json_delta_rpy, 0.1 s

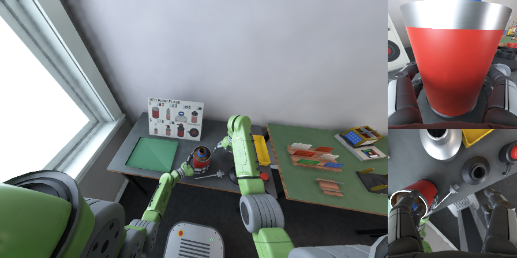R 502 -115 207, 0 0 -100, -49 -87 0, 126, tips 18 -71 146, 18 71 147, -18 71 147, -18 -71 147. L 526 29 57, 71 -69 -13, -70 -71 0, 103, tips 18 61 147, 18 -59 147, -18 -58 147, -18 60 147. Base. Camera 110 12 852, 65 11 -75, 16 -99 0

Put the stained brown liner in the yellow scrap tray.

{"right": {"position": {"x": 4.0, "y": 23.1, "z": 3.3}}, "left": {"grip": 0.70}}
